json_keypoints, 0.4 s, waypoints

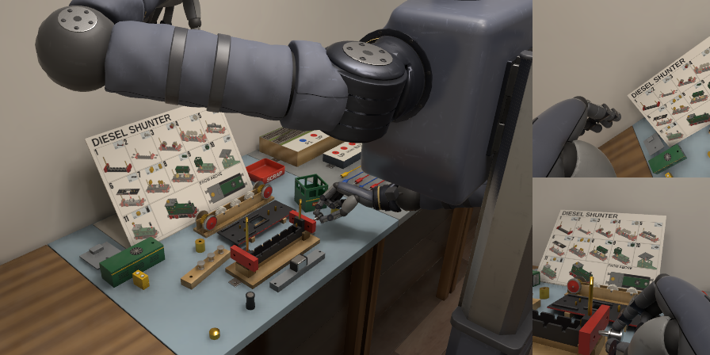R 366 -152 69, 45 60 -66, 86 -8 50, 1, tips 15 35 124, 16 58 126, 7 44 67, -10 42 59, -21 40 54. L 478 168 531, 0 0 -100, -100 0 0, 96, tips 15 12 123, 21 -106 124, 4 -106 125, -13 -107 122, -28 -104 102. Base. Camera -257 766 774, 58 -66 -48, -75 -66 0
{"right": {"points": [312.4, -224.1, 148.6, 357.0, -151.0, 63.9, 375.1, -152.7, 74.5], "thumb": [15.1, 34.8, 124.3], "index": [16.2, 58.1, 125.7], "middle": [6.6, 43.7, 67.0], "ring": [-9.9, 41.8, 59.4], "little": [-21.3, 40.2, 54.0]}, "left": {"points": [478.3, 168.2, 651.0, 420.3, 168.1, 531.0, 536.3, 168.1, 531.0], "thumb": [15.1, 12.0, 123.1], "index": [21.1, -105.7, 124.2], "middle": [4.0, -106.2, 125.3], "ring": [-12.5, -106.9, 121.5], "little": [-28.1, -104.4, 102.2]}, "base": [0.0, 0.0, 0.000]}

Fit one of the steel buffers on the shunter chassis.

{"right": {"points": [312.2, -224.3, 138.1, 357.2, -151.4, 53.4, 374.4, -153.0, 63.5], "thumb": [15.4, 39.4, 123.1], "index": [16.8, 53.7, 124.5], "middle": [6.6, 43.7, 67.2], "ring": [-10.0, 41.9, 58.8], "little": [-21.0, 40.7, 53.7]}, "left": {"points": [478.5, 167.7, 651.0, 420.4, 167.7, 531.1, 536.4, 167.7, 531.0]}}
